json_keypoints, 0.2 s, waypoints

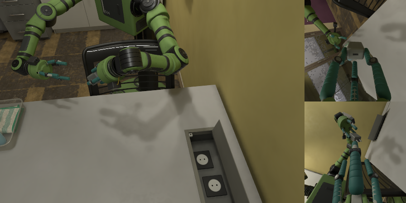R 537 121 975, -32 94 14, 72 34 -61, 60. L 497 289 1012, 13 -74 -66, -51 52 -69, 46. Camera 812 835 1578, -48 -42 -77, -63 77 -3
{"right": {"points": [575.3, 8.5, 957.4, 508.1, 107.3, 998.8, 565.4, 134.4, 950.6]}, "left": {"points": [481.4, 378.3, 1090.8, 480.4, 306.7, 989.0, 513.9, 272.2, 1034.3]}}

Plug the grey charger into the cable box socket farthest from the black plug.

{"right": {"points": [575.9, 6.7, 956.8, 508.6, 105.4, 998.5, 565.8, 132.6, 950.0]}, "left": {"points": [450.8, 421.7, 1091.2, 471.7, 362.7, 984.9, 482.9, 323.4, 1024.0]}}
